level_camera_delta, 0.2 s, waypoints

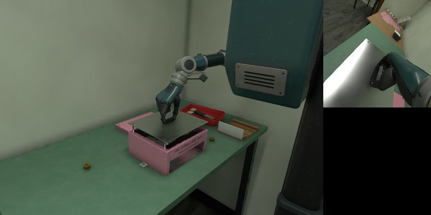R 39 370 830, 0 100 0, -68 0 -73, 28, tips 15 16 124, 14 75 125, 7 43 66, -10 40 59, -21 38 54. Camera 1322, 1 36 93, 100 -3 0

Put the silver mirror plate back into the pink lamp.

R501505500500500500485t502525494i504475493m500500500r500500499l501500500
